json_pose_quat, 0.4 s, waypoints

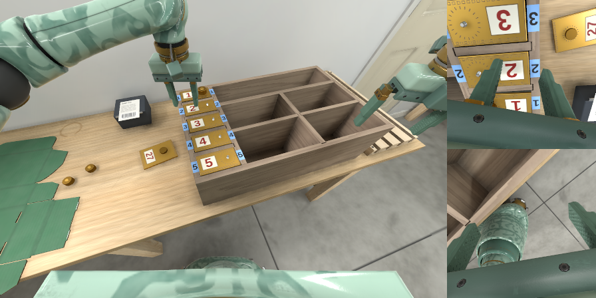R 427 -373 237, 0 1 -100, -21 -98 -1, 110. L 544 107 208, 0 -1 -100, 0 100 -1, 46. Base. Head 0 54. Camera 171 -1 499, 58 0 -81, 0 -100 0
{"right": {"position": [0.427, -0.373, 0.237], "rotation": [0.007, -0.994, 0.107, 0.002], "gripper": 0.110}, "left": {"position": [0.544, 0.107, 0.208], "rotation": [0.001, -0.002, -1.000, 0.004], "gripper": 0.046}, "base": [0.000, 0.000, 0.000], "head": [0.000, 0.951]}

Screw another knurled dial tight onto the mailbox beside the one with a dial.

{"base": [-0.026, -0.062, 0.083]}
